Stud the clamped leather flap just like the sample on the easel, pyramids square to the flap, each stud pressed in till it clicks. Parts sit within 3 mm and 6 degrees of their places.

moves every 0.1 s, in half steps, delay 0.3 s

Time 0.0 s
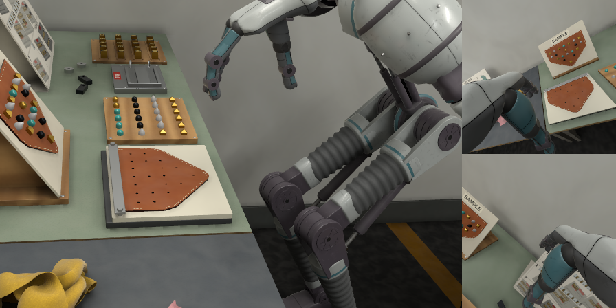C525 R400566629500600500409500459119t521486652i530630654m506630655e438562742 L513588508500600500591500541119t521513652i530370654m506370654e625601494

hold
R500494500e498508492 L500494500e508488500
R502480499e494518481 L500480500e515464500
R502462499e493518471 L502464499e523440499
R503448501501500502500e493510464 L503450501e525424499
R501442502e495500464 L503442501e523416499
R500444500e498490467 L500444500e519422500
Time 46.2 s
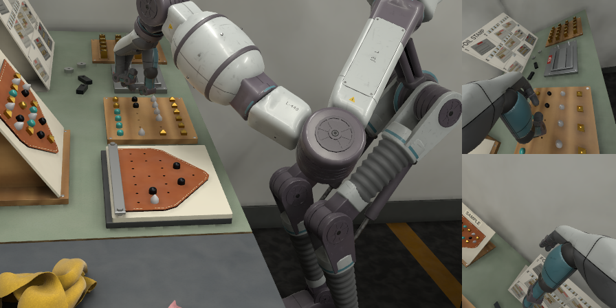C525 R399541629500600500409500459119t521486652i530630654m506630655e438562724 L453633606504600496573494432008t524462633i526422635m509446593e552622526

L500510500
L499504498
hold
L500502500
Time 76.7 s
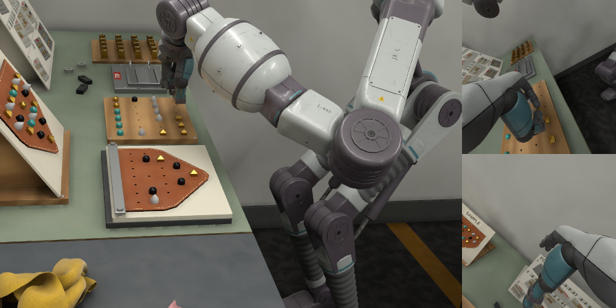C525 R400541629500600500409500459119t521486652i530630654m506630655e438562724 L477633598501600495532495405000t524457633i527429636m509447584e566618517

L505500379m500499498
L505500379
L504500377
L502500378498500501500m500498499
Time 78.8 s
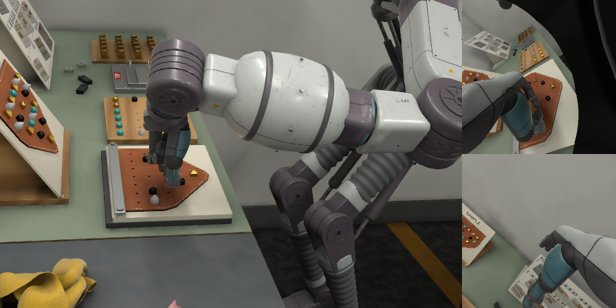C525 R400541629500600500409500459119t521486652i530630654m506630655e438562724 L480635505502600495531495405000t524457633i527430636m509444579e591596499

L501508502
L501516502
L501518502
L500514500
L500510500
L500508500
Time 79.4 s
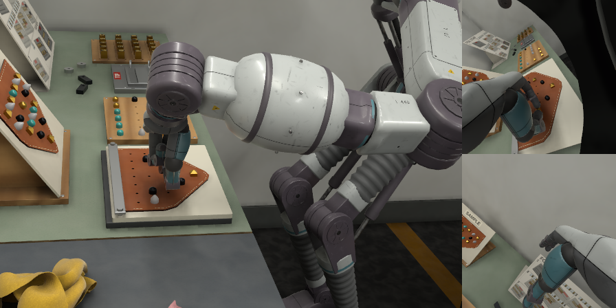C525 R400541629500600500409500459119t521486652i530630654m506630655e438562724 L480636505502600495531495405000t524457633i527430636m509444579e591597499

hold
hold
hold
L500508500
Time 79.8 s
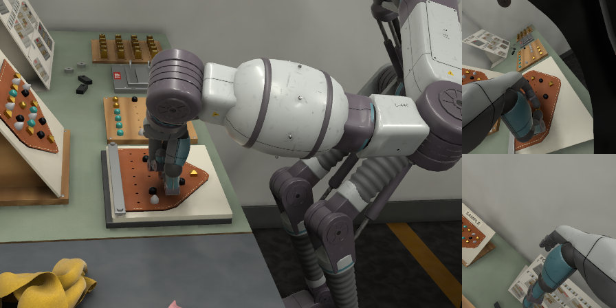C525 R400541629500600500409500459119t521486652i530630654m506630655e438562724 L480639505502600495531495405000t524457633i527430636m509444579e591597499

L500514500
L500520500
L500522500
hold
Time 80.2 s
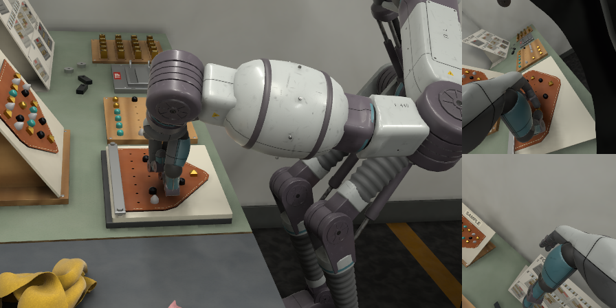C525 R400541629500600500409500459119t521486652i530630654m506630655e438562724 L480639505502600495531495405000t524457633i527430636m509444579e591598499

Lt501493499
hold
hold
L500508500t501496499i501503499
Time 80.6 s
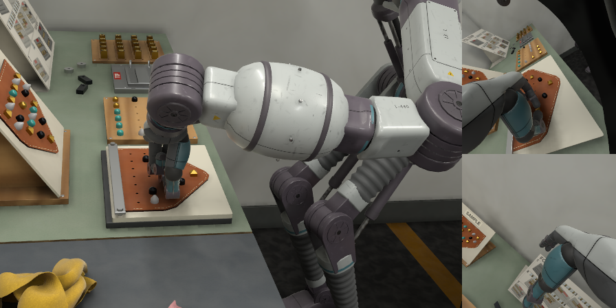C525 R400540629500600500409500459119t521486652i530630654m506630655e438562724 L480641505501600495532495405001t524458632i527430635m509444579e591598500

L500496500t500500499i500501500
L500486500t500501500i500499500
L501474504
L501462523t500502500i500498500
L500458546t500504500i499494500m500501505
L498468576i499493500m500500507
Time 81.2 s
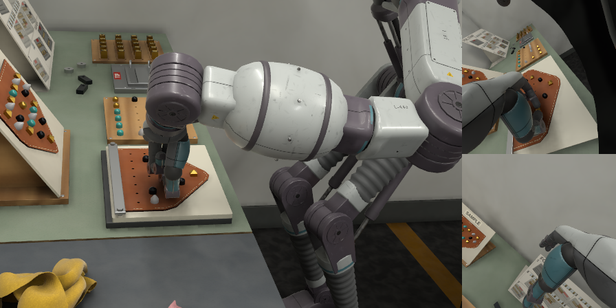C525 R399541629500600500409500459119t521486652i530630654m506630655e438562724 L480640505502600495531495405001t524458632i527430635m509444579e591598499

L497480597t500502501m500500507
L496494610m499500507e498512507
L497496612m499501506
L499500611m500501506
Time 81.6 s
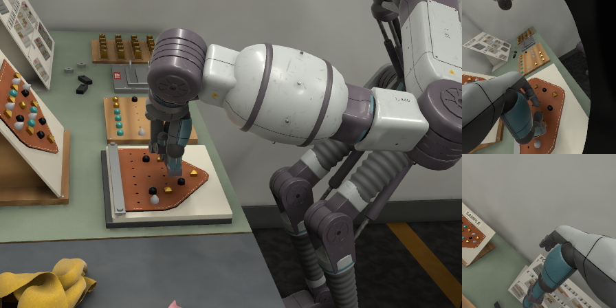C525 R400540629500600500409500459119t521486652i530630654m506630655e438562724 L480633511502600495532494405005t524461632i527426635m509445581e591597499

L499500613
L497500612
L497500612m500500501
L497502612
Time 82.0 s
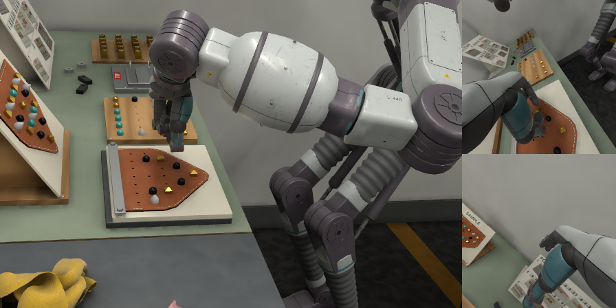C525 R400540629500600500409500459119t521486652i530630654m506630655e438562724 L479631535502600494532494405008t524462633i526422635m508445591e590600501

L499500611
L497500612
L496500610
L497502612
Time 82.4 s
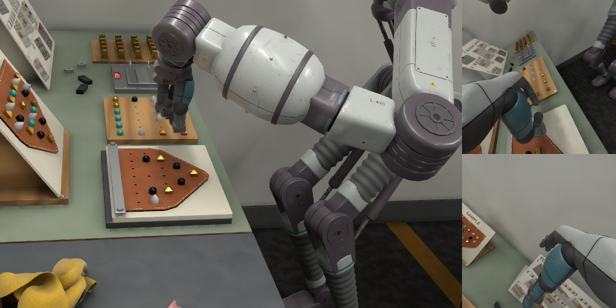C525 R400541629500600500409500459119t521486652i530630654m506630655e438562724 L479631555502600494532494405008t524462633i526422635m509446593e584605504

L498504609
L498512595
L498522576
L500528546
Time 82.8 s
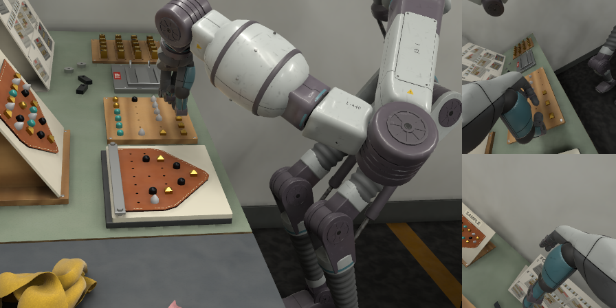C525 R400541629500600500409500459119t521486652i530630654m506630655e438562724 L478631580502600494532494405008t524462633i526422635m509446593e576612510

L500526521
L499516503
L500510500
hold
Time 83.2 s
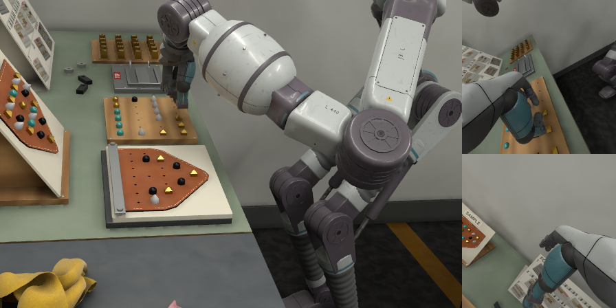C525 R400541629500600500409500459119t521486652i530630654m506630655e438562724 L478635596502600494532494405008t524462633i526422635m509446593e569618516

hold
hold
hold
L500502500
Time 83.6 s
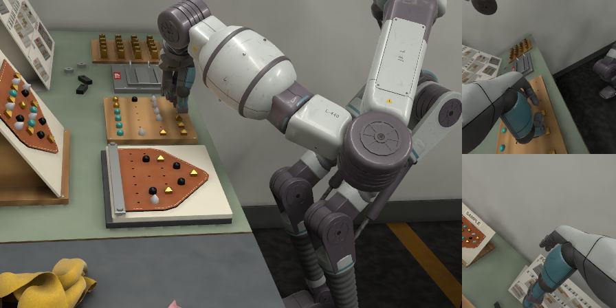C525 R400541629500600500409500459119t521486652i530630654m506630655e438562724 L478637596502600495532495405008t524462633i526422635m509446593e570619516

hold
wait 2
L502510499
L504518499
L504524499
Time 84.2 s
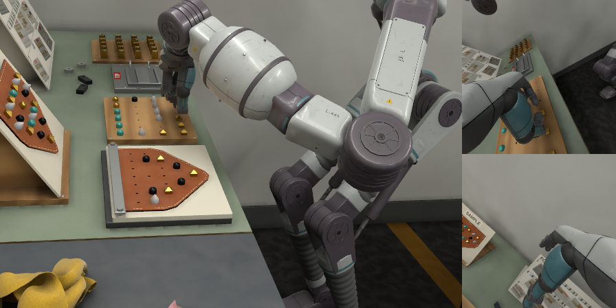C525 R400541629500600500409500459119t521486652i530630654m506630655e438562724 L478638597501600495532495405008t524462633i526422635m509446593e570619516

L501518497t500498500i500502500
L500514500t501495500i501505500
L500508500
Lt500496500i500505500
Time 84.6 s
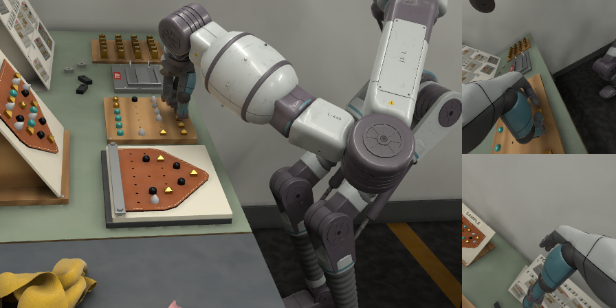C525 R400541629500600500409500459119t521486652i530630654m506630655e438562724 L478641596501600495532495405008t524462633i526422635m509446593e572620516

L500502500t500497500i500505500
Lt500497500i501505500
Lt500497500i501505500
Lt500499499i500502499
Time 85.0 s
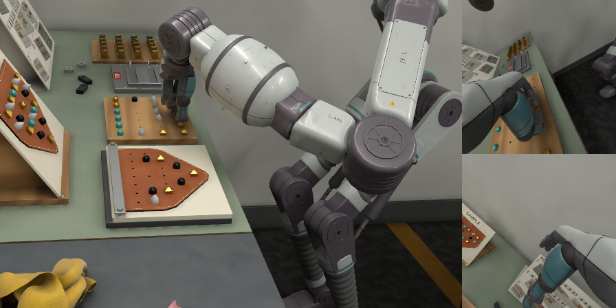C525 R400541629500600500409500459119t521486652i530630654m506630655e438562724 L478643596502600495532495405000t524458634i527428635m509446593e572620517

Lt500497497i500504497m500500497
Lt501494496i501506496m500501496
L500496500
L500486500t501493497m500500496
L499468490m500500496
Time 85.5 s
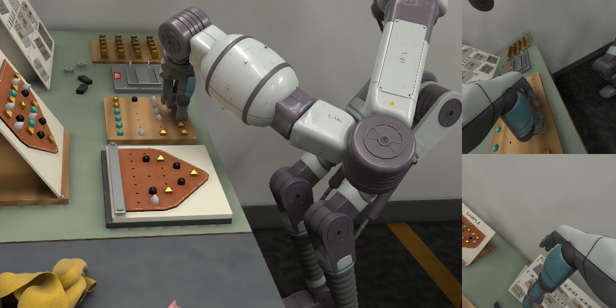C525 R400541629500600500409500459119t521486652i530630654m506630655e438562724 L478643596501600495532495405000t524457634i527430636m509446592e572620517

L498452473m500500496
L494448447m500500496
L492458419
L490474399m500500496
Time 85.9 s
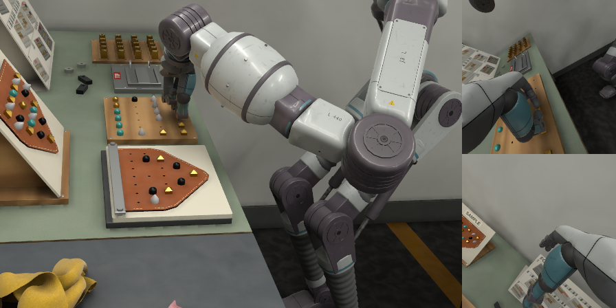C525 R400541629500600500409500459119t521486652i530630654m506630655e438562724 L478640596501600495532495405000t524458633i527430636m509446587e572619516

L489488388
L489498388m500500497
L489502388
L489500388i501507497m500499498
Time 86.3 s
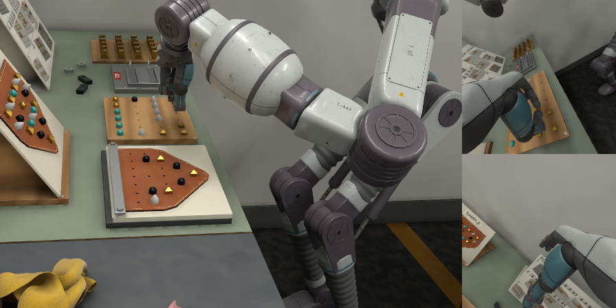C525 R400541629500600500409500459119t521486652i530630654m506630655e438562724 L477631582501600495532495405000t524458633i527430636m509446583e574612510

L487500389e518470478
L487500389e514470479
L489500388
L489500388
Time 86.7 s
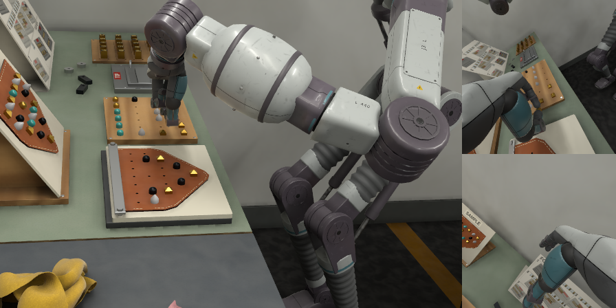C525 R400541629500600500409500459119t521486652i530630654m506630655e438562724 L475631562502600496531495405000t524458633i527430636m509446580e580607506

L489500388
L489500388
L489500388498500501500
L489500388
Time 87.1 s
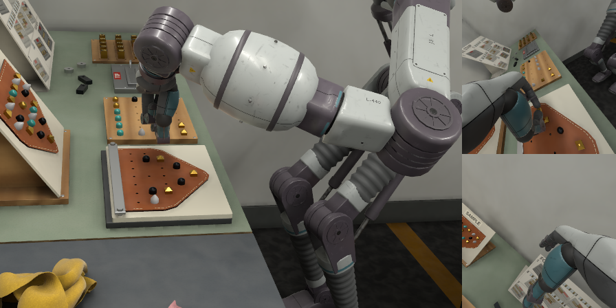C525 R400541629500600500409500459119t521486652i530630654m506630655e438562724 L472631537502600496532495405000t524458633i527430636m509445579e583602502

L489502388
L487502397
L489508411
L493514435
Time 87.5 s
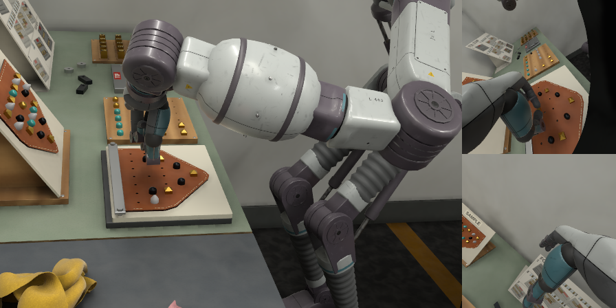C525 R400541629500600500409500459119t521486652i530630654m506630655e438562724 L470631514501600496531496405000t524458633i527430636m509445579e581598501

L496518461
L497516484
L497512497
hold
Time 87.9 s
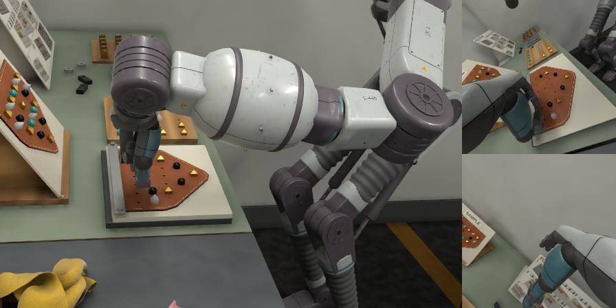C525 R400541629500600500409500459119t521486652i530630654m506630655e438562724 L469633496502600496531496405000t524458633i527430636m509445579e576596500

hold
L500502500
hold
hold
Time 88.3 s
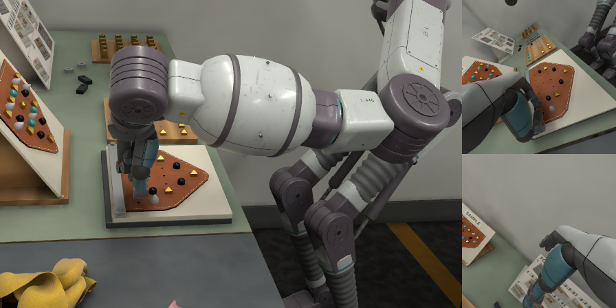C525 R400541629500600500409500459119t521486652i530630654m506630655e438562724 L468635494502600495531495405000t524458633i527430636m509445579e575596501

hold
Le503490495
Le509474487
Le512458479
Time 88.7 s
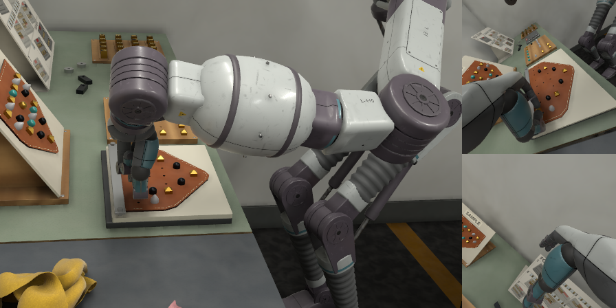C525 R400541629500600500409500459119t521486652i530630654m506630655e438562724 L468636494502600495531495405000t524458633i527430636m509445579e575596501

Le512452477
Le512450479
L500498500e511452482
Le509452482
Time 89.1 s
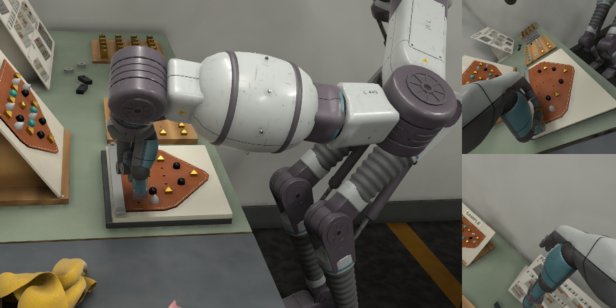C525 R400541629500600500409500459119t521486652i530630654m506630655e438562724 L468636494502600495531494405000t524458633i527430636m509445579e576592499

Le508456485
Le506454486
Le505456488
Le503454489
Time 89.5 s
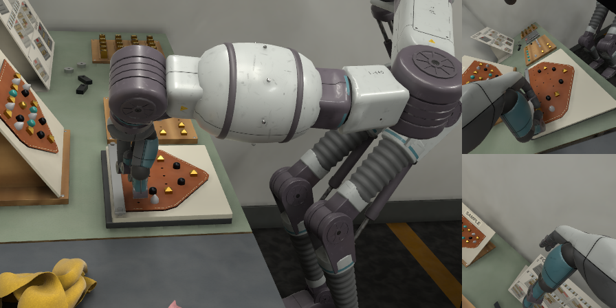C525 R400541629500600500409500459119t521486652i530630654m506630655e438562724 L468636494502600495531494405000t524458633i527430636m509445579e578582495

Le499454490
Le497454490
hold
hold
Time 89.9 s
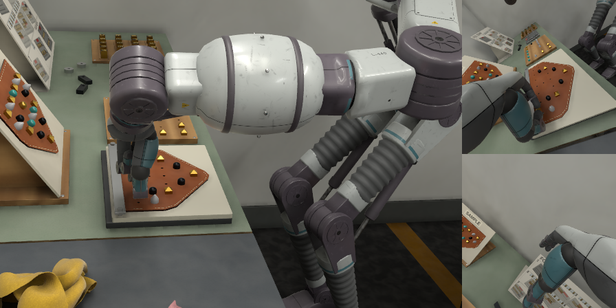C525 R400540629500600500409500459119t521486652i530630654m506630655e438562724 L468636494502600495531494405000t524458633i527430636m509445579e579573492

hold
hold
L503506501
L505514503e504498499
L504516501
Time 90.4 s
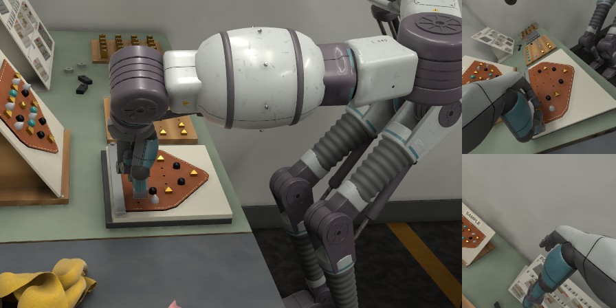C525 R400541629500600500409500459119t521486652i530630654m506630655e438562724 L468636494502600495531495405000t524458633i527430636m509445579e579567491

L500512500
L500510500
L500508500
L500504500
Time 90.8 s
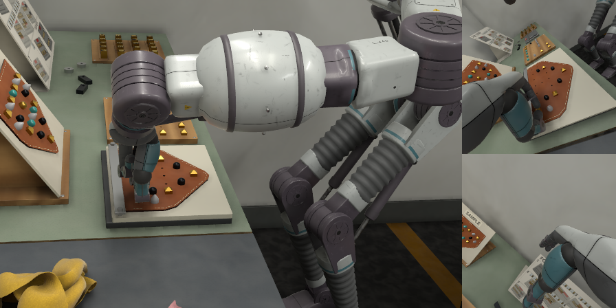C525 R400541629500600500409500459119t521486652i530630654m506630655e438562724 L469638494502600495531495405000t524458633i527430636m509445579e579567491

Lt501493498i502507496m500499500
hold
hold
L500508500
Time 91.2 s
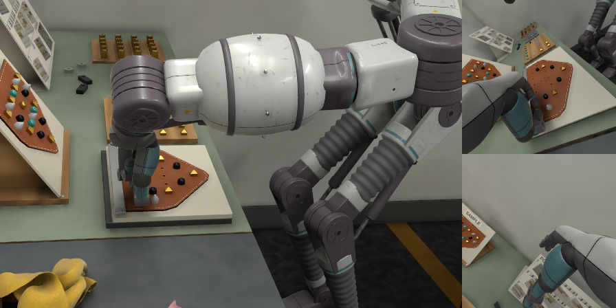C525 R400541629500600500409500459119t521486652i530630654m506630655e438562724 L469639494502600495531495405000t524458633i527430636m509445579e579568491

L500514500
L500518500
L500522500
hold
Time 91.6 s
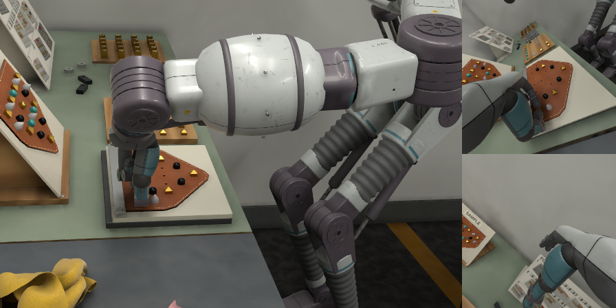C525 R400541629500600500409500459119t521486652i530630654m506630655e438562724 L469639494502600495531495405000t525457634i528430636m509444579e579568491

L502520499
hold
hold
L502508499t500496499i500503499
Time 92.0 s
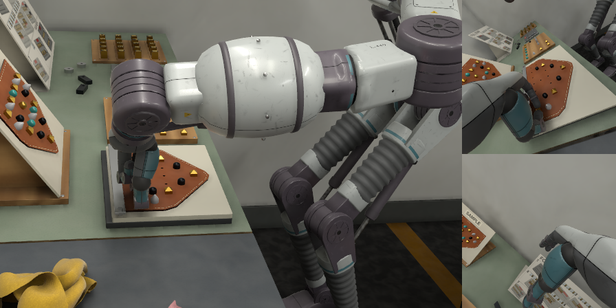C525 R400540629500600500409500459119t521486652i530630654m506630655e438562724 L468640494501600495531495405000t525458633i528430635m509444579e579569491

L502496499t500500501i500501500
L502486499t500501500i500499500
L501474504
L503462524t500502499i500498499
L507458548t500504500i499494500m500501505e519480494
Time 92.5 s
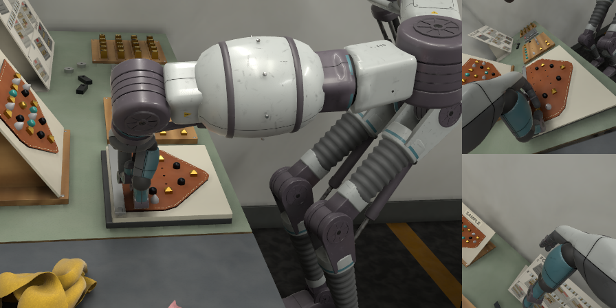C525 R400541629500600500409500459119t521486652i530630654m506630655e438562724 L469640494502600495531495405000t524458633i528430635m509444579e579569491

L510466579t500504500i499493500m500500507e521482493
L511478597i499494500m500500507e524488495
L513492611t500501500i499497500m500500507e522500497
L515498610t500499500m500501506e518502499
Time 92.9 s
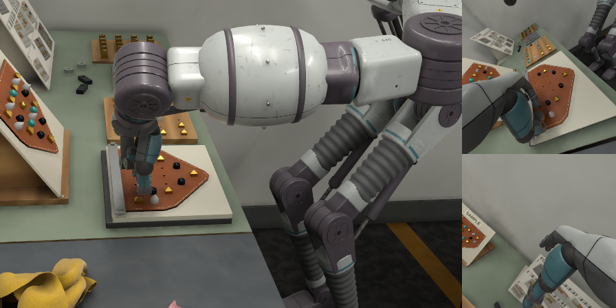C525 R400540629500600500409500459119t521486652i530630654m506630655e438562724 L469634499502600495531495405004t524460633i528428635m509444580e581566491

L516502612t500499500m500501506e510502499
L514502613e502500499
L514500613
L514498613
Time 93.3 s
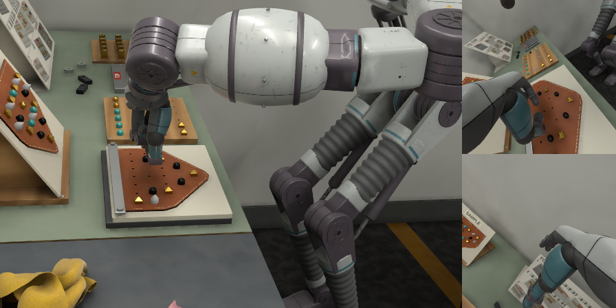C525 R400541629500600500409500459119t521486652i530630654m506630655e438562724 L472631519502600494531494405009t524462633i527422635m509445589e585565490

L514502613
L514502613e482506503
L513500611e476506505
L513498611e472504504
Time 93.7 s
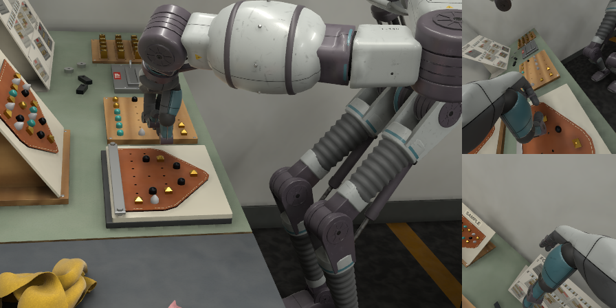C525 R400541629500600500409500459119t521486652i530630654m506630655e438562724 L474631539502600494531494405008t524461633i526422635m509446593e585565490

L514500613
L513504611
L511514597
L509524577
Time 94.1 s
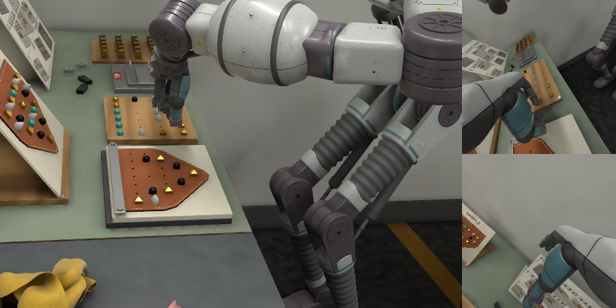C525 R400540629500600500409500459119t521486652i530630654m506630655e438562724 L477631564502600494531494405008t524461633i526422635m509446593e580567491

L506526546
L505524522
L502516506
L502510499e502498499
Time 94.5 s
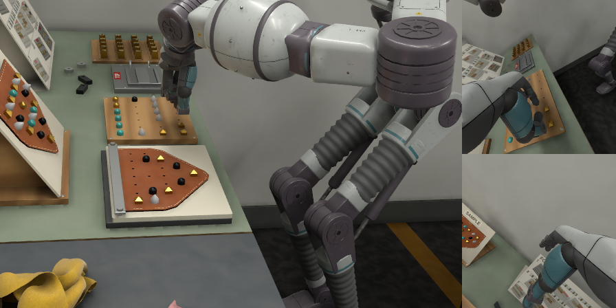C525 R400541629500600500409500459119t521486652i530630654m506630655e438562724 L479633584502600494531494405008t524461633i526422635m509446593e572570493

L499504498
hold
L500502500
L500502500
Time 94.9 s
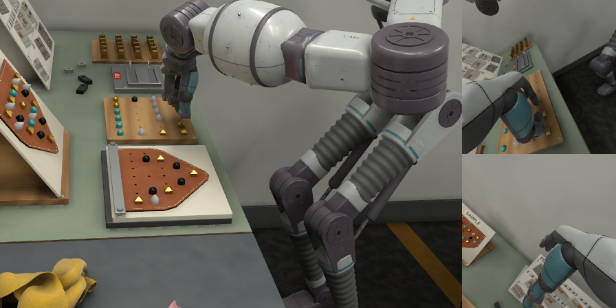C525 R400541629500600500409500459119t521486652i530630654m506630655e438562724 L480637587501600495531495405008t524461633i526422635m509446593e571572494

hold
hold
hold
L502510499
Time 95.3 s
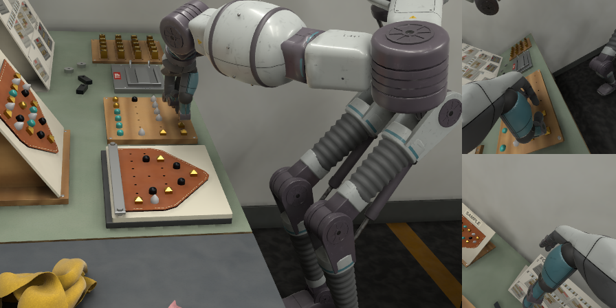C525 R400541629500600500409500459119t521486652i530630654m506630655e438562724 L480637587501600495531495405008t524461633i526422635m509446593e571572493

L506520498
L506526498
L502520499t500499500i500501500
L500514500t500495500i500505500
L500510500
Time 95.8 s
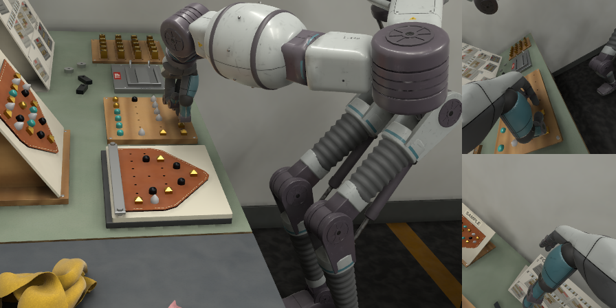C525 R400541629500600500409500459119t521486652i530630654m506630655e438562724 L480639587501600495531495405008t524461633i526422635m509446593e572573494

L500506500i501505500
Lt500497500i501505500
Li501505500
Lt500497500i500505500
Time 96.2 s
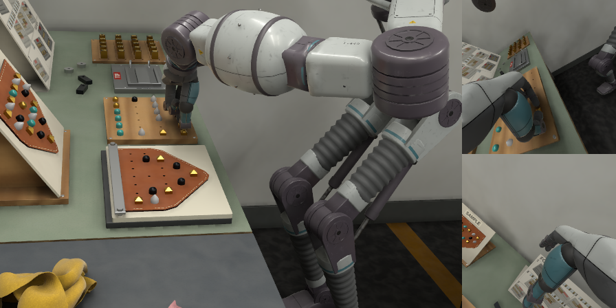C525 R400541629500600500409500459119t521486652i530630654m506630655e438562724 L481643586501600495531495405002t524458633i527425635m509446593e572574494

Lt500500499i500501499
Lt500497498i500503498m500500498
Lt501494496i501505496m500501496
hold
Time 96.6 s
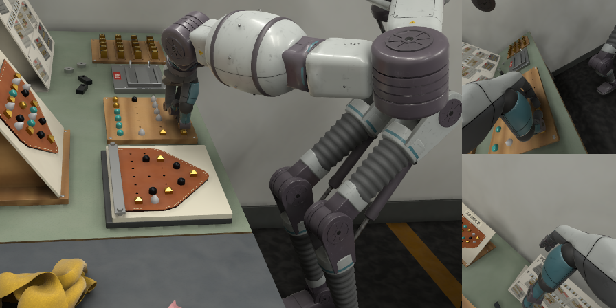C525 R400540629500600500409500459119t521486652i530630654m506630655e438562724 L481643587501600495531495405000t524457634i527429636m509446593e572574494

L500500500t501493497i501506497m500500496
L500490500m500500496
L499478498m500500496
L497460484i501507497m500500496
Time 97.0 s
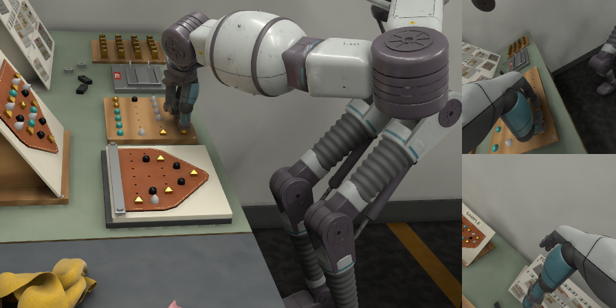C525 R400541629500600500409500459119t521486652i530630654m506630655e438562724 L481643586501600495531495405000t524457633i527429635m509446589e572574494

L494450466
L487450439m500500496e522468489
L482464414e526472490
L478480396m500500497e531478491
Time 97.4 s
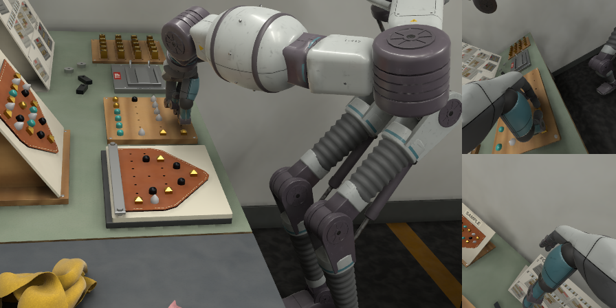C525 R400541629500600500409500459119t521486652i530630654m506630655e438562724 L481639585501600495531495405000t524457633i527429636m509446585e573573493

L477494392m500499498e527490494
L477500392e524492495
L477502392e515490495
L477500392m500499499
